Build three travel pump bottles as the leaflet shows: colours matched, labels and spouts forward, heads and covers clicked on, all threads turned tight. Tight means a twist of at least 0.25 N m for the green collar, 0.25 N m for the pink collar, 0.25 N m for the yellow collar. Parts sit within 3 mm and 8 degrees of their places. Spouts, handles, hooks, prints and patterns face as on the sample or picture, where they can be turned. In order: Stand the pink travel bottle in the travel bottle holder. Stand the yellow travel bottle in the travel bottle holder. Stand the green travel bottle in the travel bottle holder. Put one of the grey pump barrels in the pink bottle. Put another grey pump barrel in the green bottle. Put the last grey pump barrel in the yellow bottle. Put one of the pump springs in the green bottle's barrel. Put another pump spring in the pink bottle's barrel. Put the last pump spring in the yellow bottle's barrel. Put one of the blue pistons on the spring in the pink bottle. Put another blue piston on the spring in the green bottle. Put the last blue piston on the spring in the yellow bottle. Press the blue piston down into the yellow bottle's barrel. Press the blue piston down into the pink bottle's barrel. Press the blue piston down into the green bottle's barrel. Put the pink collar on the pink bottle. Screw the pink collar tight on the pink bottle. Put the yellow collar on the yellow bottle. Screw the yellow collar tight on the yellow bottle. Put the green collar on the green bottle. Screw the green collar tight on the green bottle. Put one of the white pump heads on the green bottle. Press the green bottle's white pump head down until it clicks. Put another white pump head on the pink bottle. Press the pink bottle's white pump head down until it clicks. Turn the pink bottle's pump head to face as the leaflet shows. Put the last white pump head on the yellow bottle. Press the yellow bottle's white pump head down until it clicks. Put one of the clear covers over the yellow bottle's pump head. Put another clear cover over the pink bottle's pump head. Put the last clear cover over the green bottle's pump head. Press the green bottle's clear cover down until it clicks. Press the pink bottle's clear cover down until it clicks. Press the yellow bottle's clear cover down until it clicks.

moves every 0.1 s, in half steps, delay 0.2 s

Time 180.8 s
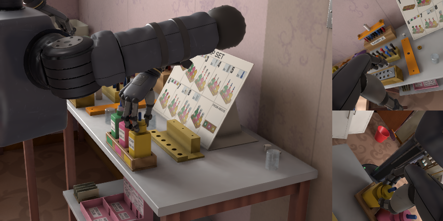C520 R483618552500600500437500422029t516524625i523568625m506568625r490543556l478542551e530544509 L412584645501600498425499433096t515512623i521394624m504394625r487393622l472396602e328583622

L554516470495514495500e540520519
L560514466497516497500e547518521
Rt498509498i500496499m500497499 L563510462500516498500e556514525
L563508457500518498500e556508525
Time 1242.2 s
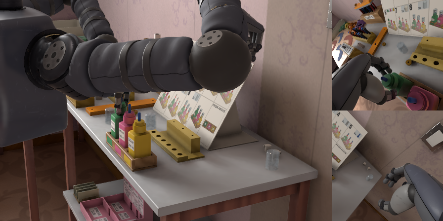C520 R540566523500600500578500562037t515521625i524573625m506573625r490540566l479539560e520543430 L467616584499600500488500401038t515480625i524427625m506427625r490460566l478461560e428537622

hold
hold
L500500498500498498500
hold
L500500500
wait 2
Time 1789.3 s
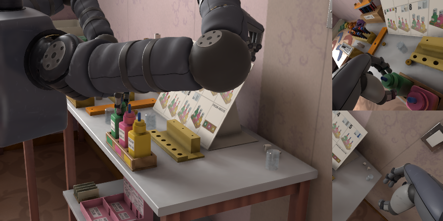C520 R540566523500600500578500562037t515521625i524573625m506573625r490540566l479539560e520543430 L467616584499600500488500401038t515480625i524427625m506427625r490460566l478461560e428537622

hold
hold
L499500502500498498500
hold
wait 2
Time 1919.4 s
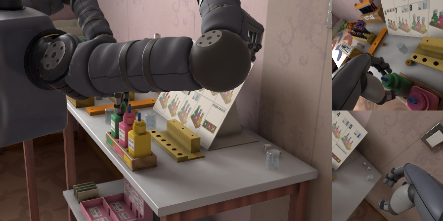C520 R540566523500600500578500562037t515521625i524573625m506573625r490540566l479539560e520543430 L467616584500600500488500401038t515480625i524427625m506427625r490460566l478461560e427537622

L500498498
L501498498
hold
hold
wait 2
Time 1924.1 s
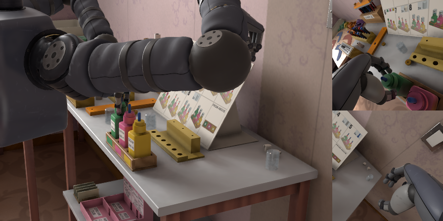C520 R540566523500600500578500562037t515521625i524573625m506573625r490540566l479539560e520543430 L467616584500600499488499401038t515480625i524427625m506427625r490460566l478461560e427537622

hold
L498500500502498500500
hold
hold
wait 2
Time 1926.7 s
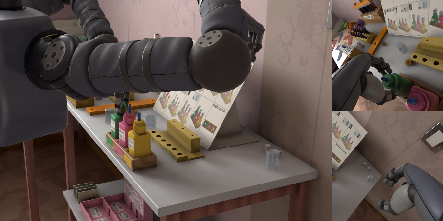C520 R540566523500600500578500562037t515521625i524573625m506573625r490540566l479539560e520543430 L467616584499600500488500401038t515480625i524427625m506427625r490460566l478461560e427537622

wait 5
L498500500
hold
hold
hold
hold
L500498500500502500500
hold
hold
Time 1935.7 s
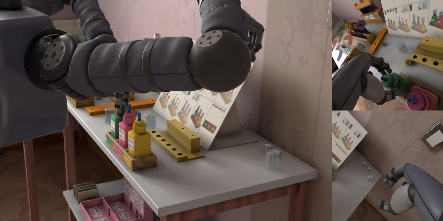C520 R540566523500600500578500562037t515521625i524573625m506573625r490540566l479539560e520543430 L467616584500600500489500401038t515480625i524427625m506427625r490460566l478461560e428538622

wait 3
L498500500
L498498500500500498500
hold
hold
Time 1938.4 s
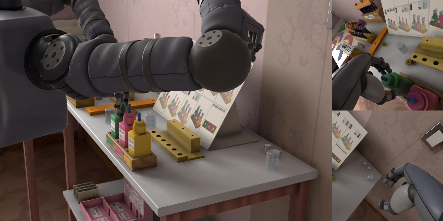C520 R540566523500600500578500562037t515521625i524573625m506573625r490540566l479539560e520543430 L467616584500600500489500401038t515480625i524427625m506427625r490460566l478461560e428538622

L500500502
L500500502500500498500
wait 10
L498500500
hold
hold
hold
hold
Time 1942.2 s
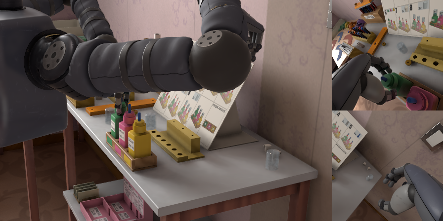C520 R540566523500600500578500562037t515521625i524573625m506573625r490540566l479539560e520543430 L467616584500600500489500401038t515480625i524427625m506427625r490460566l478461560e428538622

hold
hold
L498500499500500502500
L498502499
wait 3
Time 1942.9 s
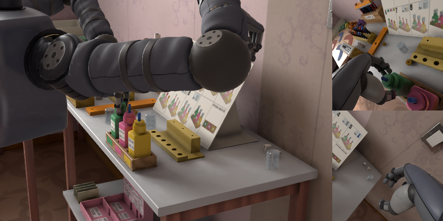C520 R540566523500600500578500562037t515521625i524573625m506573625r490540566l479539560e520543430 L467616584499600500489500401038t515480625i524427625m506427625r490460566l478461560e428538622

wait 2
L500498500
hold
L500498500500500498500
hold
L500500500
hold
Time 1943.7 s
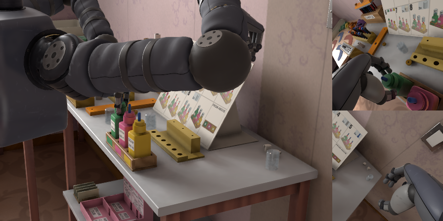C520 R540566523500600500578500562037t515521625i524573625m506573625r490540566l479539560e520543430 L467616584500600500489500401038t515480625i524427625m506427625r490460566l478461560e428538622

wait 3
L500500500
hold
hold
L500500500500502500500
hold
hold
L500502500500500502500
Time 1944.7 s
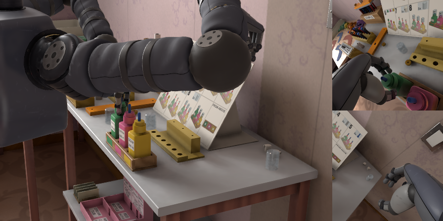C520 R540566523500600500578500562037t515521625i524573625m506573625r490540566l479539560e520543430 L467616584500600500488500401038t515480625i524427625m506427625r490460566l478461560e428538622

hold
hold
hold
hold
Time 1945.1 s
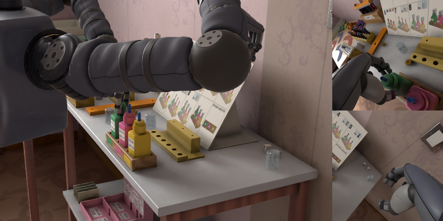C520 R540566523500600500578500562037t515521625i524573625m506573625r490540566l479539560e520543430 L467616584499600500488500401038t515480625i524427625m506427625r490460566l478461560e428538622

hold
L498498500
L498496500500498498500
hold
L500500500
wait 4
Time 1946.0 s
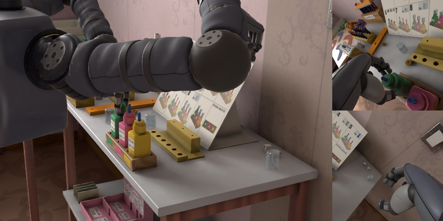C520 R540566523500600500578500562037t515521625i524573625m506573625r490540566l479539560e520543430 L467616584500600500489500401038t515480625i524427625m506427625r490460566l478461560e428538622

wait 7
L500500500500502502500
hold
L500500500500500500500
hold
hold
hold
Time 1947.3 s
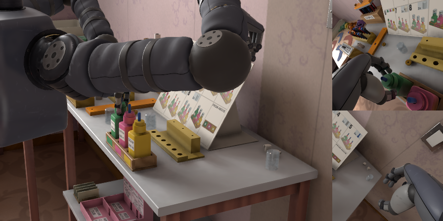C520 R540566523500600500578500562037t515521625i524573625m506573625r490540566l479539560e520543430 L467616584500600500488500401038t515480625i524427625m506427625r490460566l478461560e428538622

hold
hold
L498500500500498498500
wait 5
L500500500
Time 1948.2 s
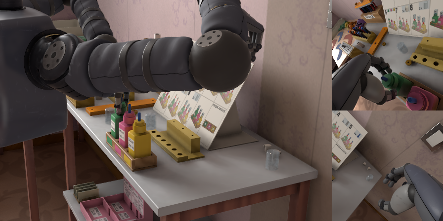C520 R540566523500600500578500562037t515521625i524573625m506573625r490540566l479539560e520543430 L467616584500600500489500401038t515480625i524427625m506427625r490460566l478461560e427538622

L500500500500502502500
hold
hold
L500500500
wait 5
L500500500500498498500
hold
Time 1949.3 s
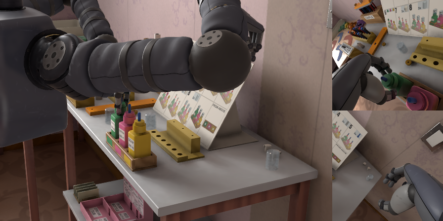C520 R540566523500600500578500562037t515521625i524573625m506573625r490540566l479539560e520543430 L467616584500600500488500401038t515480625i524427625m506427625r490460566l478461560e428538622

hold
L500498500
hold
hold
hold
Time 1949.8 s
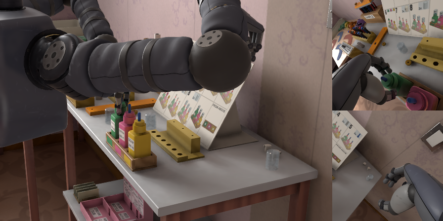C520 R540566523500600500578500562037t515521625i524573625m506573625r490540566l479539560e520543430 L467616584500600500489500401038t515480625i524427625m506427625r490460566l478461560e428538622

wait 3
L498502500
L498502500500502502500
hold
L500498500500500500500
hold
hold
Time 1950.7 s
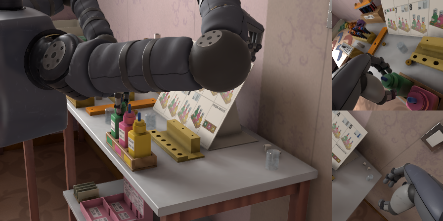C520 R540566523500600500578500562037t515521625i524573625m506573625r490540566l479539560e520543430 L467616584500600500488500401038t515480625i524427625m506427625r490460566l478461560e428538622

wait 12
L500500498
hold
hold
hold
hold
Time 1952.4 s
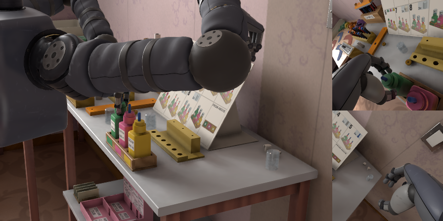C520 R540566523500600500578500562037t515521625i524573625m506573625r490540566l479539560e520543430 L467616584500600500488500401038t515480625i524427625m506427625r490460566l478461560e428538622

hold
L500500502
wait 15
L500500500502498500500
hold
hold
hold
L498500499
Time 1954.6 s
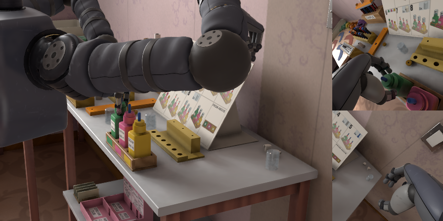C520 R540566523500600500578500562037t515521625i524573625m506573625r490540566l479539560e520543430 L467616584500600501489501401038t515480625i524427625m506427625r490460566l478461560e428538622

L498500499498502500500
hold
hold
hold
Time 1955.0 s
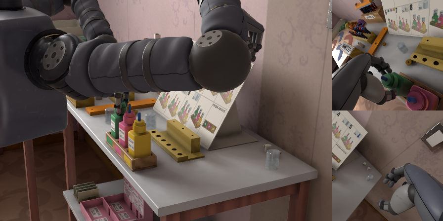C520 R540566523500600500578500562037t515521625i524573625m506573625r490540566l479539560e520543430 L467616584500600500489500401038t515480625i524427625m506427625r490460566l478461560e428538622

hold
hold
L500498502
L500498502500500498500
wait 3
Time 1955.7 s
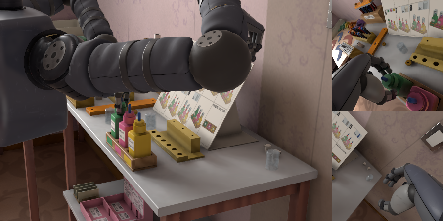C520 R540566523500600500578500562037t515521625i524573625m506573625r490540566l479539560e520543430 L467616584501600500488500401038t515480625i524427625m506427625r490460566l478461560e427538622

hold
L500502500
L500502500500500502500
hold
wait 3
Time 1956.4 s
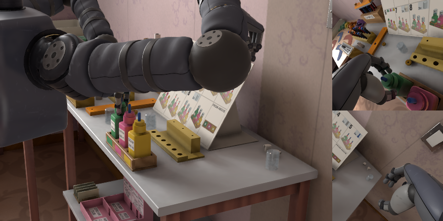C520 R540566523500600500578500562037t515521625i524573625m506573625r490540566l479539560e520543430 L467616584500600500488500401038t515480625i524427625m506427625r490460566l478461560e428538622

hold
hold
hold
hold
hold
L498498500
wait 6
L501502498
hold
L500500500
hold
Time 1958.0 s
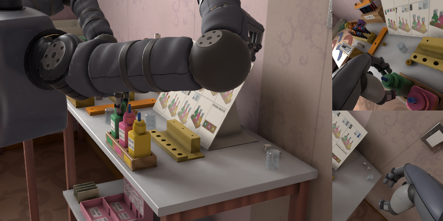C520 R540566523500600500578500562037t515521625i524573625m506573625r490540566l479539560e520543430 L467616584500600500488500401038t515480625i524427625m506427625r490460566l478461560e428538622

hold
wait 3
L499500502500500498500
hold
hold
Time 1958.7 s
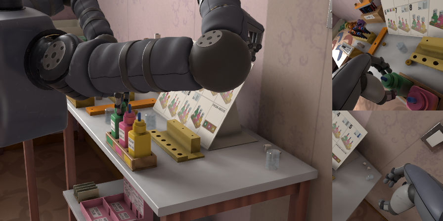C520 R540566523500600500578500562037t515521625i524573625m506573625r490540566l479539560e520543430 L467616584500600500488500401038t515480625i524427625m506427625r490460566l478461560e428538622

hold
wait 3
L500498498
L500498498500500502500
Le504492493
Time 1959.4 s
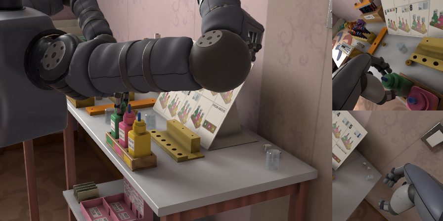C520 R540566523500600500578500562037t515521625i524573625m506573625r490540566l479539560e520543430 L467616584501600500488500401038t515480625i524427625m506427625r490460566l478461560e427538623

L502500500
hold
hold
hold
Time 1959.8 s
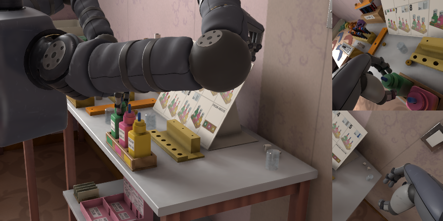C520 R540566523500600500578500562037t515521625i524573625m506573625r490540566l479539560e520543430 L467616584500600500488500401038t515480625i524427625m506427625r490460566l478461560e428537622

hold
L498500500
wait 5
L500502500
hold
hold
hold
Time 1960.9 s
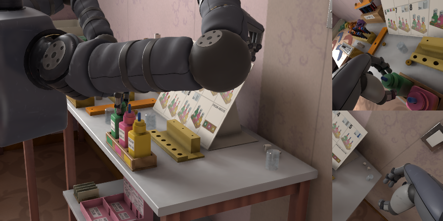C520 R540566523500600500578500562037t515521625i524573625m506573625r490540566l479539560e520543430 L467616584500600500488500401038t515480625i524427625m506427625r490460566l478461560e428537622

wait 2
L500498500
hold
L500498500501498498500
hold
L500500500500500500500
hold
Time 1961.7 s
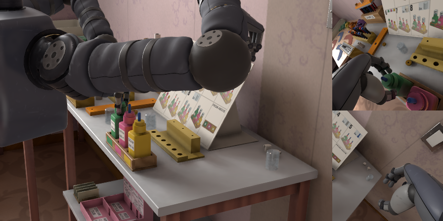C520 R540566523500600500578500562037t515521625i524573625m506573625r490540566l479539560e520543430 L467616584501600500489501401038t515480625i524427625m506427625r490460566l478461560e428537622

hold
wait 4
L498500500500502502500
hold
L500500500500500500500
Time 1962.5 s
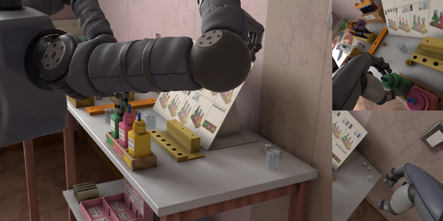C520 R540566523500600500578500562037t515521625i524573625m506573625r490540566l479539560e520543430 L467616584500600500489500401038t515480625i524427625m506427625r490460566l478461560e428537622

hold
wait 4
L500500500498500499500
hold
hold
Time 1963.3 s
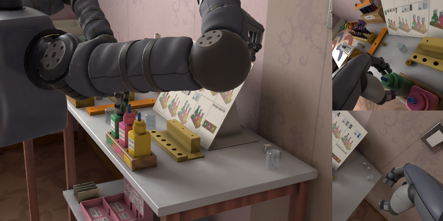C520 R540566523500600500578500562037t515521625i524573625m506573625r490540566l479539560e520543430 L467616584500600500488500401038t515480625i524427625m506427625r490460566l478461560e428537622

hold
hold
L500500500502500501500
hold
hold
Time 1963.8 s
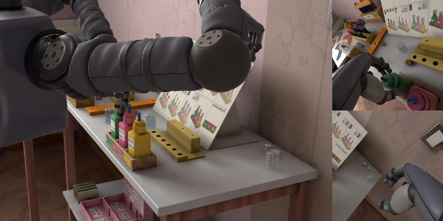C520 R540566523500600500578500562037t515521625i524573625m506573625r490540566l479539560e520543430 L467616584500600499488499401038t515480625i524427625m506427625r490460566l478461560e427537622

hold
L498500500
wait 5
L500498498
L500498498498498499500
hold
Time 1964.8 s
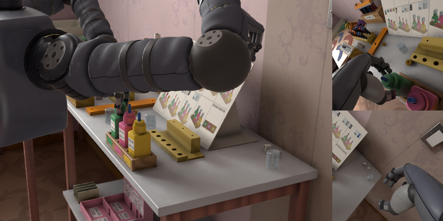C520 R540566523500600500578500562037t515521625i524573625m506573625r490540566l479539560e520543430 L467616584500600500488500401038t515480625i524427625m506427625r490460566l478461560e428537622

L498500500500500500500
hold
L500500500
hold
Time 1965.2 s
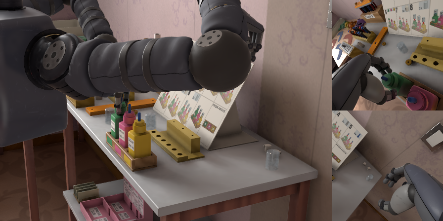C520 R540566523500600500578500562037t515521625i524573625m506573625r490540566l479539560e520543430 L467616584500600500489500401038t515480625i524427625m506427625r490460566l478461560e428537622

hold
hold
L500500502
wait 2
L500502500
hold
L500500500
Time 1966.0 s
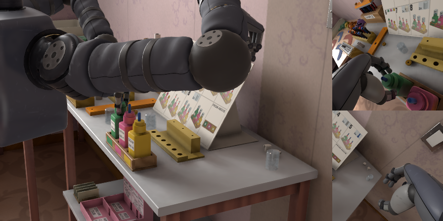C520 R540566523500600500578500562037t515521625i524573625m506573625r490540566l479539560e520543430 L467616584500600500489500401038t515480625i524427625m506427625r490460566l478461560e427537622

hold
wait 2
L500500500500502502500
L500498498
hold
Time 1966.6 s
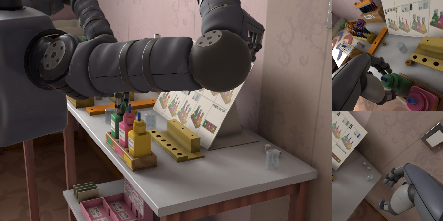C520 R540566523500600500578500562037t515521625i524573625m506573625r490540566l479539560e520543430 L467616584500600500489500401038t515480625i524427625m506427625r490460566l478461560e428537622

hold
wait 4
L499502502501500498500
hold
hold
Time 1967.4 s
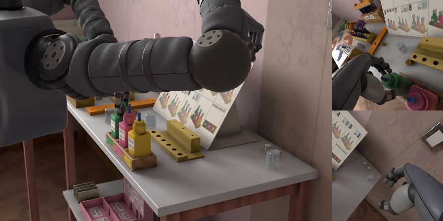C520 R540566523500600500578500562037t515521625i524573625m506573625r490540566l479539560e520543430 L467616584500600500488500401038t515480625i524427625m506427625r490460566l478461560e428537622

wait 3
L500500500498498500500
L500498500
hold
hold
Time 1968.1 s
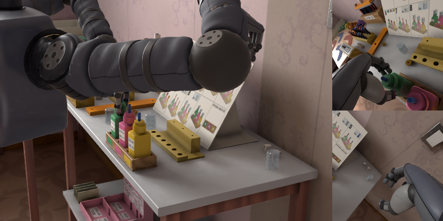C520 R540566523500600500578500562037t515521625i524573625m506573625r490540566l479539560e520543430 L467616584500600500489500401038t515480625i524427625m506427625r490460566l478461560e428537622

L500500498
hold
hold
hold
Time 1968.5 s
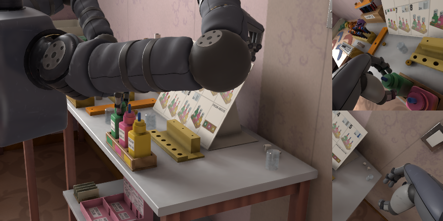C520 R540566523500600500578500562037t515521625i524573625m506573625r490540566l479539560e520543430 L467616584500600500489500401038t515480625i524427625m506427625r490460566l478461560e428537622

hold
hold
hold
L500502502500500502500
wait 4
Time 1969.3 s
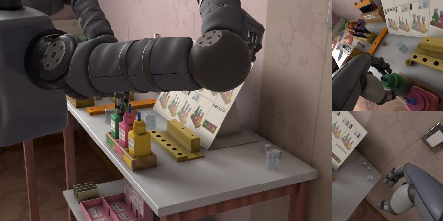C520 R540566523500600500578500562037t515521625i524573625m506573625r490540566l479539560e520543430 L467616584499600500489500401038t515480625i524427625m506427625r490460566l478461560e428538622

hold
L500498500500502498500
L498498499
L498498499
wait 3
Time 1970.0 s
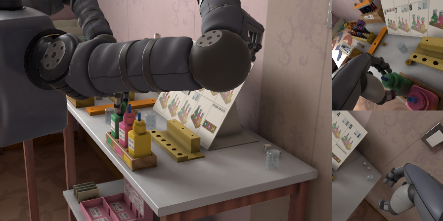C520 R540566523500600500578500562037t515521625i524573625m506573625r490540566l479539560e520543430 L467616584500600500488500401038t515480625i524427625m506427625r490460566l478461560e427537622

hold
hold
L500500502
hold
hold
L500500500
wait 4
L500502498502498500500
hold
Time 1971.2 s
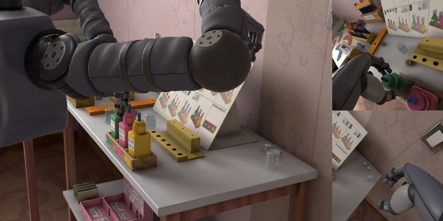C520 R540566523500600500578500562037t515521625i524573625m506573625r490540566l479539560e520543430 L467616584500600500488500401038t515480625i524427625m506427625r490460566l478461560e427537622

hold
hold
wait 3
L500498500499500502500
hold
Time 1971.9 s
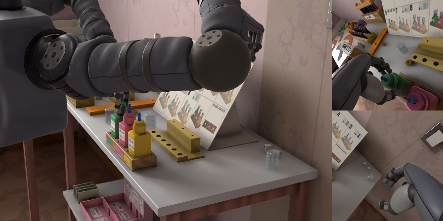C520 R540566523500600500578500562037t515521625i524573625m506573625r490540566l479539560e520543430 L467616584500600501489501401038t515480625i524427625m506427625r490460566l478461560e428538622

hold
L499500502
hold
hold
